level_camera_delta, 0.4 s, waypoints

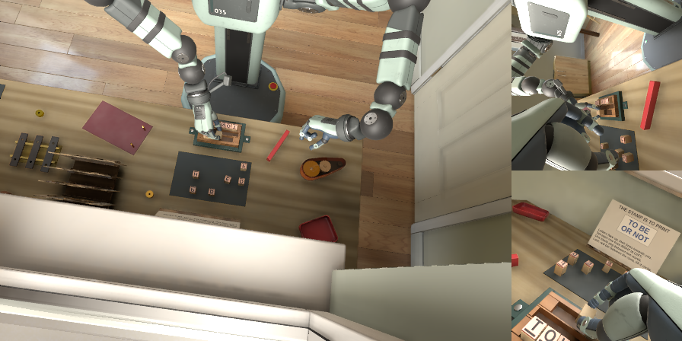R -33 967 408, 42 90 -10, -14 -4 -99, 6, tips 13 26 104, 13 52 105, 6 38 52, -9 36 47. L 211 855 344, -35 87 -34, 70 0 -72, 13, tips 12 -21 104, 13 -58 105, 6 -36 62, -9 -34 55. Base. Camera 1026, 8 95 29, 100 -8 0

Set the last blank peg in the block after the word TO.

R500513500500500500494t501510497i502490497m500500500r500500500 L500500500500500500499t500500500i500500500m500500500r500500500 B500500500
